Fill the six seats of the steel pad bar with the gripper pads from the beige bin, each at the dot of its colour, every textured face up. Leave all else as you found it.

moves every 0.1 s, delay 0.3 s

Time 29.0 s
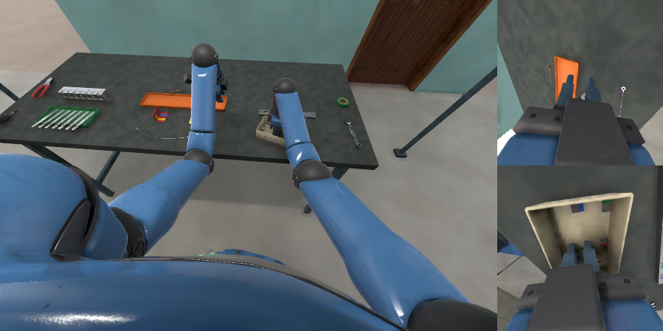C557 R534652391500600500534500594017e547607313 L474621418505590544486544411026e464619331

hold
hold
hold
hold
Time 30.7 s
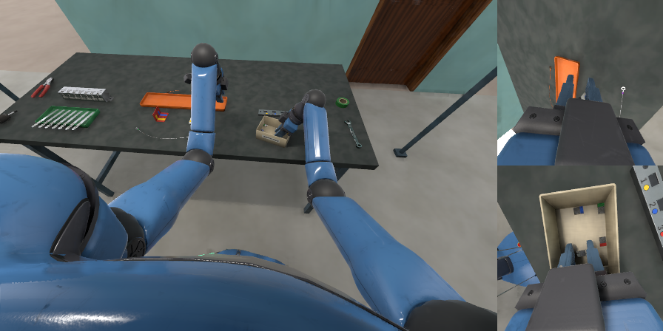C557 R535651391453587517534500594026e561622304 L474621418505590544486544411026e464619331

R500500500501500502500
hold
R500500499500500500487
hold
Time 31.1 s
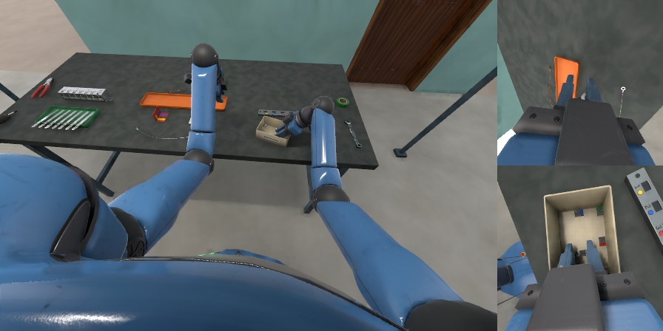C557 R535650391445581520534500594026e563624302 L474621418505590544486544411026e464619331

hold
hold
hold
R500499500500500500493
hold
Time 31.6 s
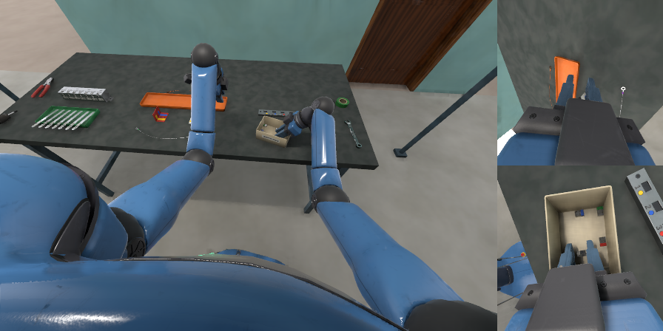C557 R535651391445581520534500594019e563624302 L474621418505590544486544411026e464619331

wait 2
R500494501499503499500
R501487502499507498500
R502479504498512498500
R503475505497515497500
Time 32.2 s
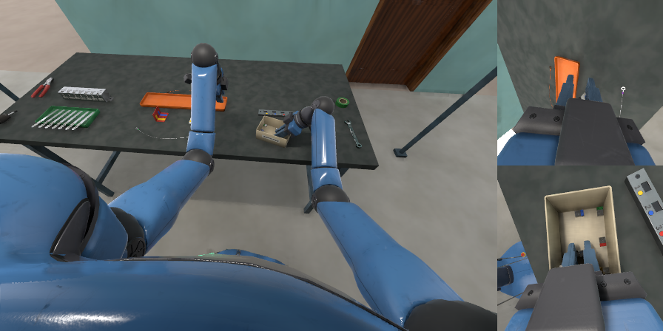C557 R535650391445581520534500594017e563624302 L474621418505590544486544411026e464619331

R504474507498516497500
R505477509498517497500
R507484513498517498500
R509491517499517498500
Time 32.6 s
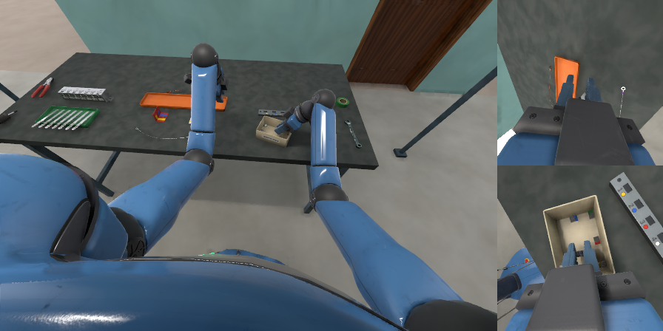C557 R536642393452583526549501587017e562623303 L474621418505590544486544411026e464619331

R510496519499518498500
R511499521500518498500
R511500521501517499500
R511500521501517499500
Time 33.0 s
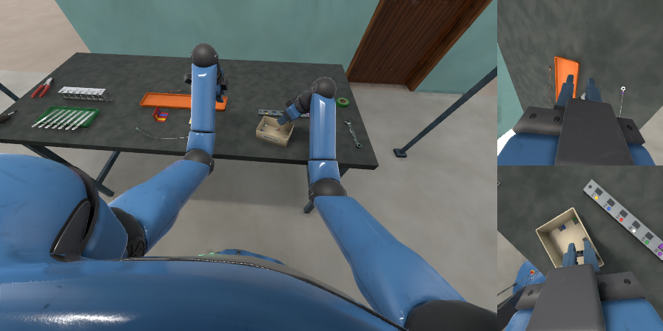C557 R539635399463586535570501571017e560619306 L474621418505590544486544411026e464619331

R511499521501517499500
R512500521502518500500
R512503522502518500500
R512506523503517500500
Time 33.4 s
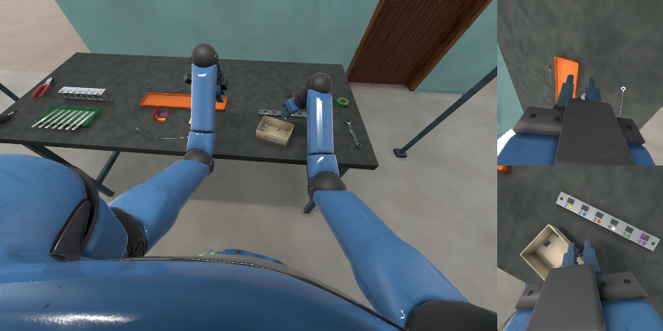C557 R544635408475586544587500549017e559616309 L474621418505590544486544411026e464619331

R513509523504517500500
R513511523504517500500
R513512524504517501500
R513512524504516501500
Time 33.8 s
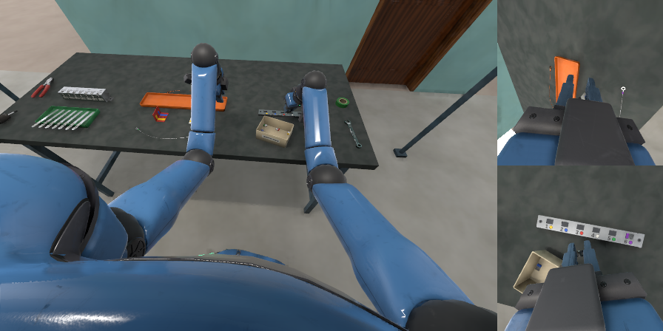C557 R549636418488585551597499524017e558611312 L474621418505590544486544411026e464619331

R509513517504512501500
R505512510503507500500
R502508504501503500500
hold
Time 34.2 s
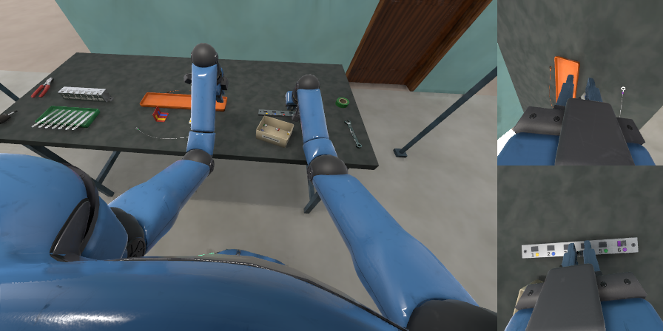C557 R555642429501582557600499498017e557603316 L474621418505590544486544411026e464619331

hold
R501505500497500500500
R501510499495501500500
R501508499496501501500
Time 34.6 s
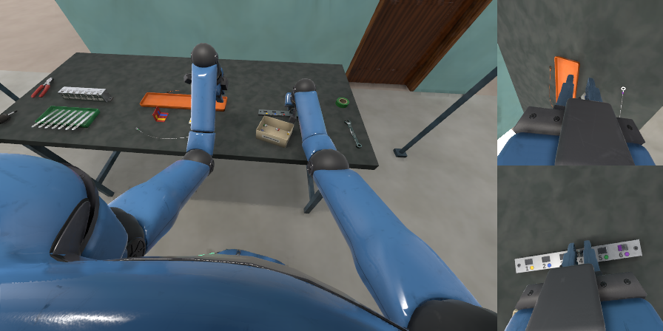C557 R556645432505581559600500492017e556601317 L474621418505590544486544411026e464619331

R500505499
R500501500
R500501500
R500501501503499499500
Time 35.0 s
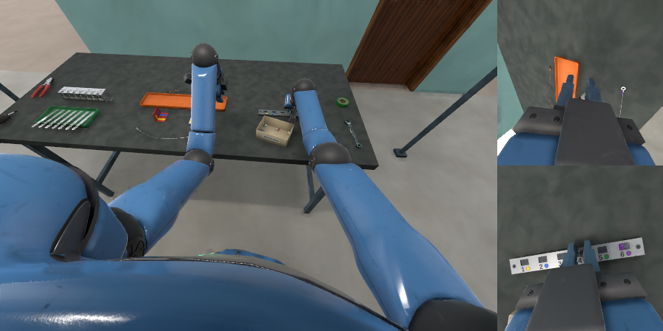C557 R557649431505584555600500491017e556596319 L474621418505590544486544411026e464619331

R500500500505500499500
R500501499504500500500
hold
hold
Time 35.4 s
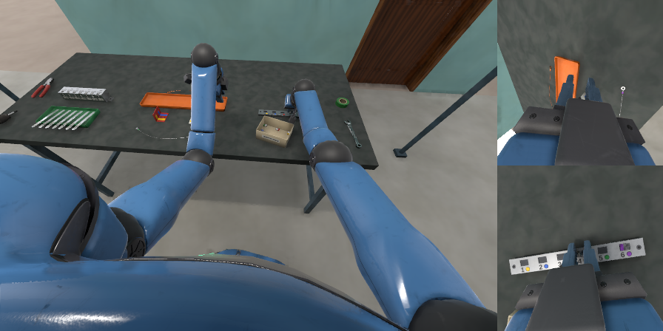C557 R557649432505583556600500491017e557597319 L474621418505590544486544411026e464619332

R500501500500500500510
R500501500500500500509
hold
hold
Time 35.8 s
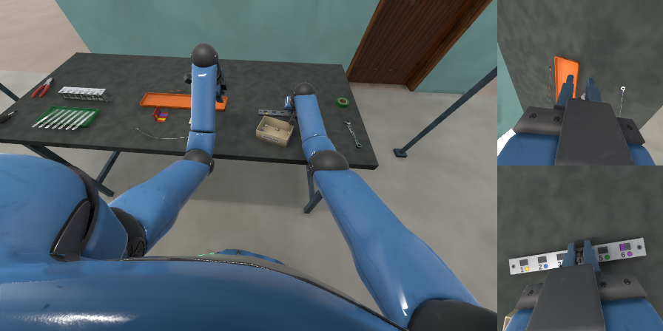C557 R557649432505581559600500491017e557601317 L474621418505590544486544411026e464619332

R501500500 L502500499
R502495499 L510502497499501500500
R505489496499501500500 L520504493498502501500
R515484486498502500500 L532506489496503501500
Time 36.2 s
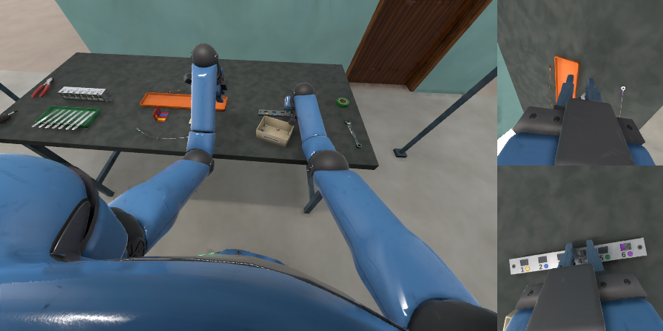C557 R556649432505581559600500491025e557601317 L474621418505590544487544411026e464619332

R526481476497503501500 L542508485495504501474
R533481471497504501500 L546509484496505500500
R534481469497505501500 L546509484495505500500
R535482468496505501500 L545509484495505500500
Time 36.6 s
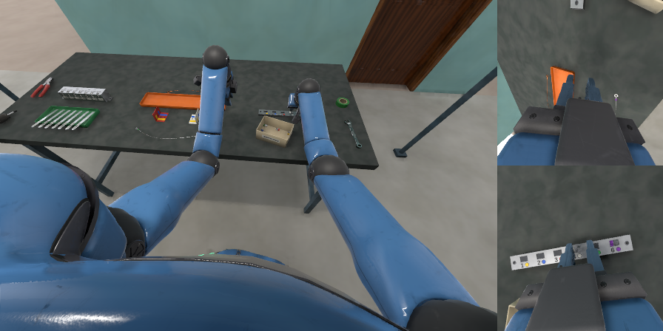C557 R561644427506582557599500489026e558605315 L485624415506592539483540410026e468620330

R535483468496505501500 L545509485495505500500
R535483468496504501500 L545510485495505500500
R535484468496504500500 L546509485496505500500
R536484468496504500500 L546509484496505500500
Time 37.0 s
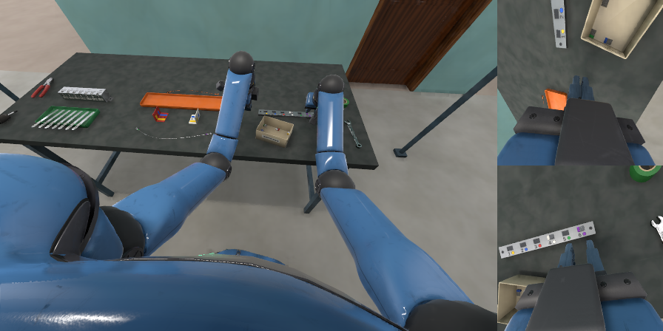C557 R576635414508585552598501482026e564615309 L505628408508594532476533409000e478619328

R536484468496504501500 L545509484495505500500
R536483468496505501500 L545509484495505500500
R534484469496504500500 L544508485496505499500
R527488474497503500500 L535507488497504499500
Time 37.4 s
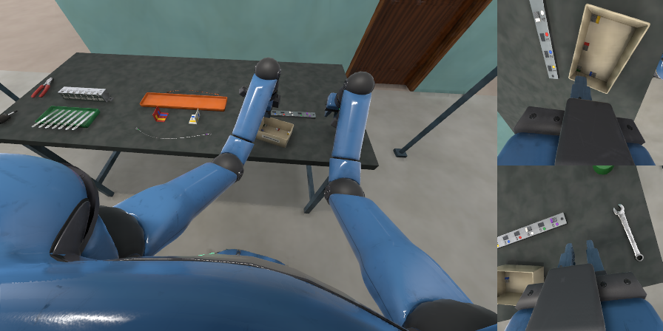C557 R592628399511587547597501476026e572619305 L526632401510596525469526409000e487617326

R519491482498503500500 L524505492497502500500
R510495491 L512502496
hold
hold
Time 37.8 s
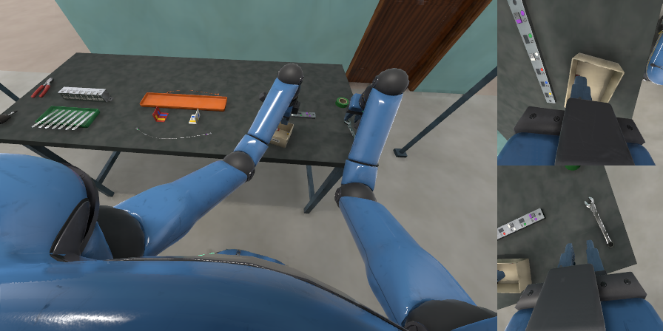C557 R605622387513589543596500471026e579620303 L543636395511598518463521410000e496613324

hold
hold
hold
L500504500499501501500
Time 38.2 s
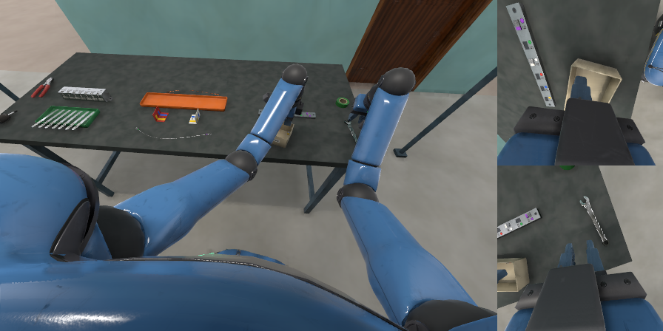C557 R607622386513590542595500470026e581620302 L545636395511598517463520409000e498612324

L501510500497501502500
L503517501494501504500
L504522502492501506500
L504524502491501506500
L504522501492501505500
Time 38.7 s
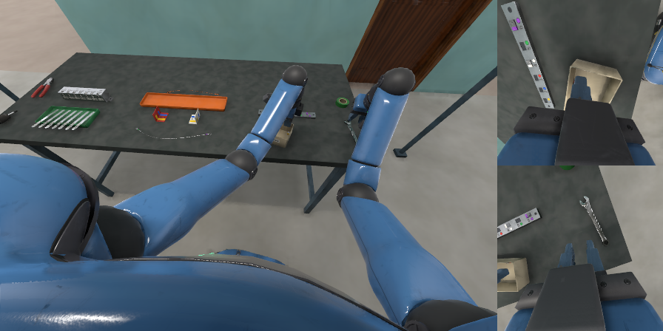C557 R607622386513590542595500470026e580620302 L545639395510598515462517409000e498611325

L502516500496501503500
L500509499499500501500
R500499499 L498504499
L497501498500500500500
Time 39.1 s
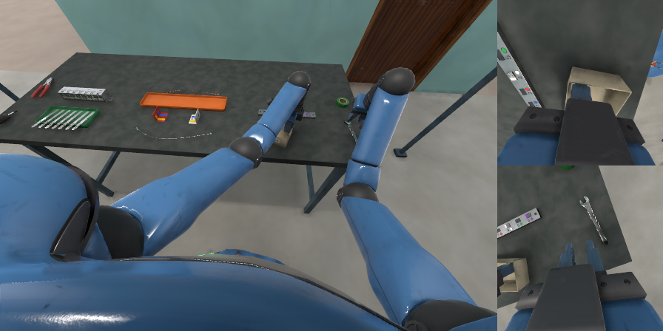C557 R607622386513590542595500470026e580620302 L547649396501600502459502409000e502600329

L495500497
L494500497
L494500497
L494500497
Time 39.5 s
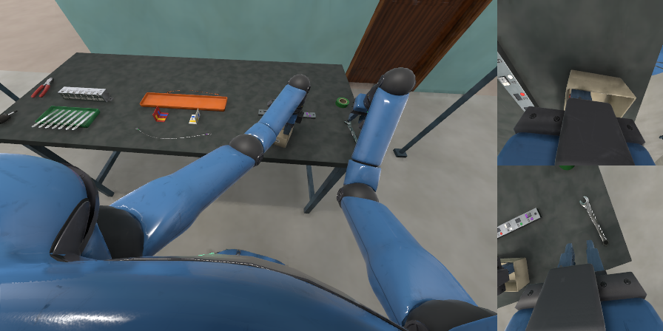C557 R607622386513590542595500470026e581620302 L547652395500600500459500409000e502600329

L493500496
L493500496
L494500497
L494500497
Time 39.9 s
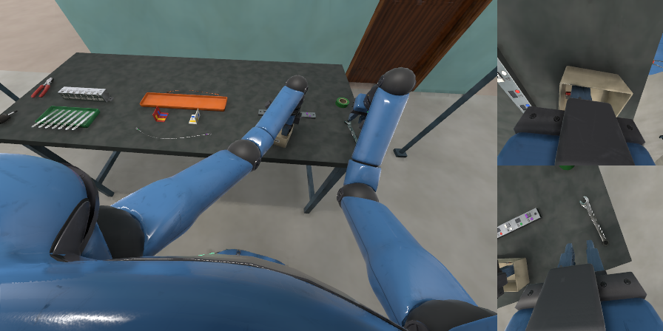C557 R607622386513590542595500470026e581620302 L544652394500600500459500409000e500604328

L494500496
L494500496
L495500498
L497500498
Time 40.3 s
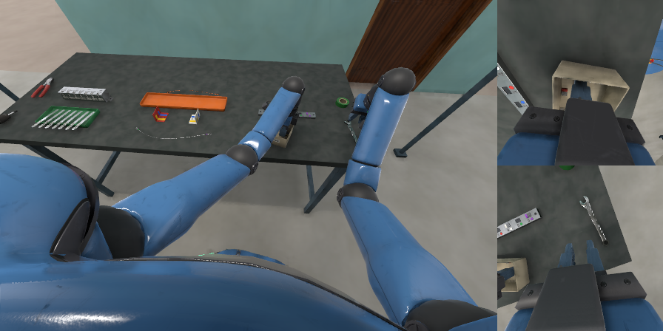C557 R607622386513590542595500470026e581620302 L541652393500600501459501409000e498608327

L498497499
L500494499499500500526
L502494500498500497500
L503497500497500493500
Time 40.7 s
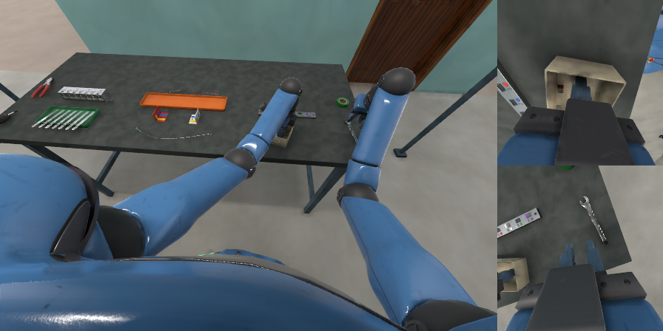C557 R607622386513590542595500470026e581620302 L539652391500600500459500409000e497611326

L504498500496500489500
L506497500494500486500
L507496500493500484500
L506495501493500484500
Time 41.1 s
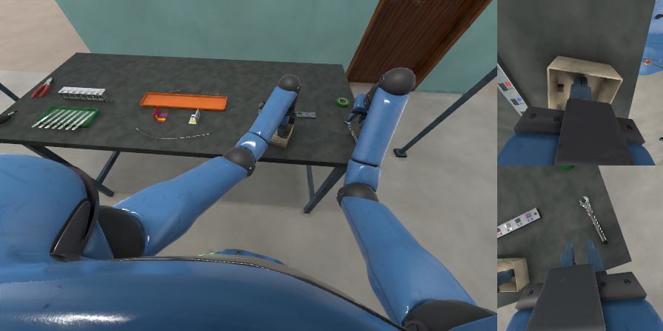C557 R607622386513590542595500470026e580620302 L540650391505600498459500409008e496610327

L506496500493500484500
L507496500493500485500
L505497500494499488500
L504497501496499491500
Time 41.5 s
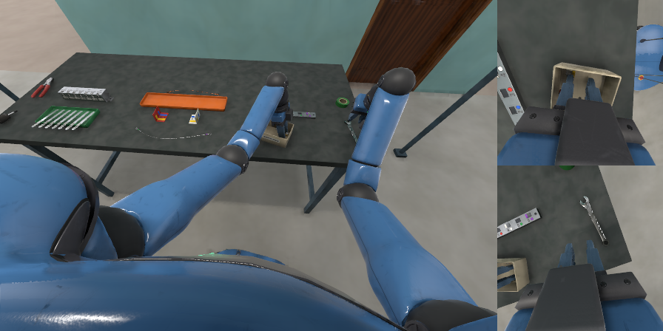C557 R607622386513590542595500470026e581620302 L543648391527595488459500409026e491611329

hold
hold
L500499499
L500499499
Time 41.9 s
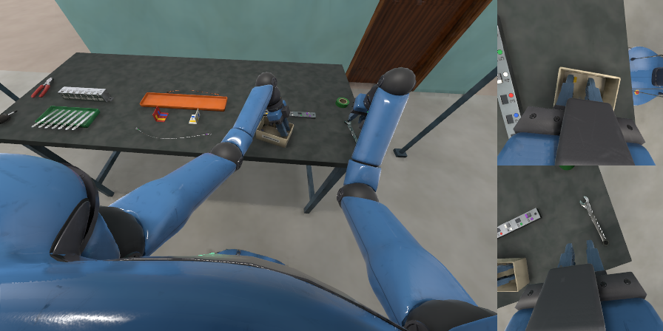C557 R607622386513590542595500470026e581620302 L545647392545587480460500408026e487611331

L500499500500500500474
L500500500
hold
hold
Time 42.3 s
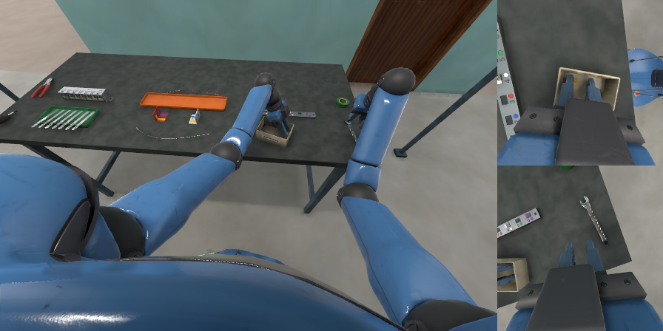C557 R607622386513590542595500470026e581620302 L545647392546587480460500408026e486611331

hold
hold
hold
L501500500502501503500
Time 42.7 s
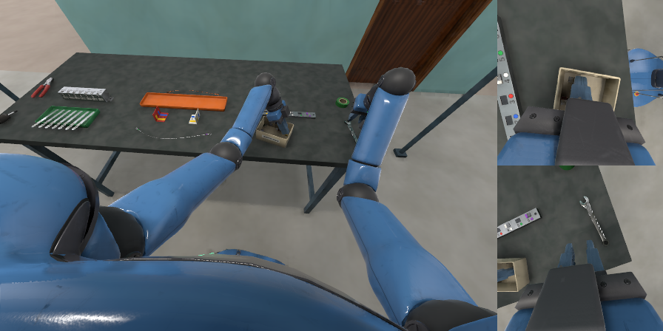C557 R607622386513590542595500470026e581620302 L545647392546587480460500408000e486611331

L501501501504501507500
L502503503505500512500
L502503504507500516500
L502503504508501517500
